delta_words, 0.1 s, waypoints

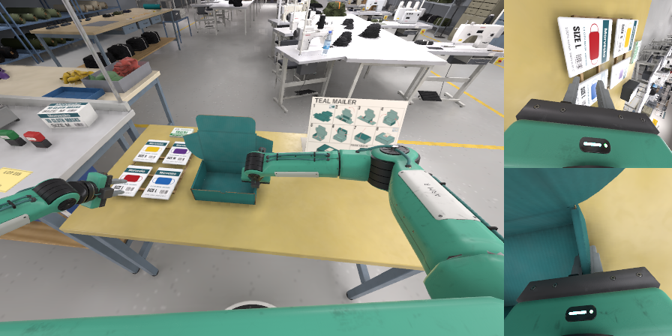R 20 627 505, 3 93 37, 100 0 -10, 9. L -502 557 430, 12 71 69, 30 -69 66, 33. Base. Camera 645, 0 72 69, 100 0 0

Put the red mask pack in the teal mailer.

R right 1 down 2 tipaway 1 tipleft 1 close 3 L left 48 down 13 near 13 tipaway 2 ccw 11 tipright 8 B500499500
